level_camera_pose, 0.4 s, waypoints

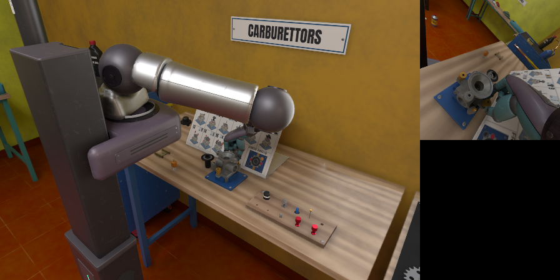R 77 590 923, 0 100 0, -90 0 43, 3, tips 9 34 124, 20 57 126, 6 45 70, -10 41 63, -22 40 56. Base. Camera 657, -1 48 87, 100 2 0
R519647481500600500410500543003t500500500i500500500m500500500r500500500l500500500 B500500500

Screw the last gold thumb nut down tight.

R519647480500600500410500543000t508498500i496501500m500500499
